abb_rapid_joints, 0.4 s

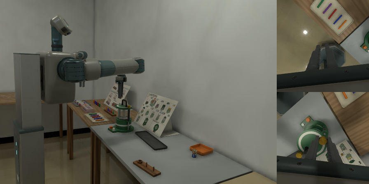R joints 94 -1 -93 79 -85 88 -48, 591 130 1019, -1 0 -100, 79 62 -1, 25. L joints 109 84 -95 132 101 -99 -89, 393 437 1076, 0 0 -100, 67 -74 0, 16. Torso joints 743. Base. Camera -354 -1345 1348, 60 78 -16, 80 -60 4
T_ROB_R: MoveAbsJ [94.2,-1.1,-92.6,78.8,-85.1,88.1,-48.2], vmax, fine, tool0;
T_ROB_R: g_MoveTo 25.4;
T_ROB_L: MoveAbsJ [109.0,83.7,-95.4,131.8,100.5,-98.8,-89.2], vmax, fine, tool0;
T_ROB_L: g_MoveTo 16.3;
Set_torso [743.0];
Set_base [0.0,0.0,0.0];

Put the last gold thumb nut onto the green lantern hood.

T_ROB_R: MoveAbsJ [91.7,-2.2,-94.1,77.7,-87.8,85.7,-52.3], vmax, fine, tool0;
T_ROB_R: g_MoveTo 0.0;
Set_base [0.0,0.1,0.0];
